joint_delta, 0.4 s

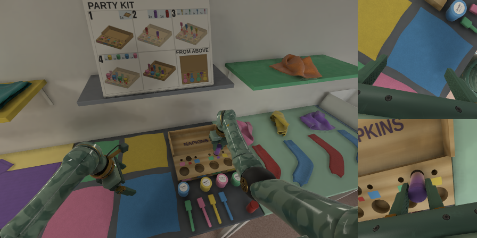R joints 38 5 8 57 143 112 134, 528 -319 83, 1 -1 -100, 0 -100 1, 29. L joints 26 28 -37 110 83 -111 12, 407 123 171, 11 -32 -94, -94 -35 1, 110. Torso joints 445. Base. Head -12 42. Camera 116 -18 709, 73 -16 -67, -21 -98 0

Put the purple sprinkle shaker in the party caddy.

R504498505486502486504489 B500500500
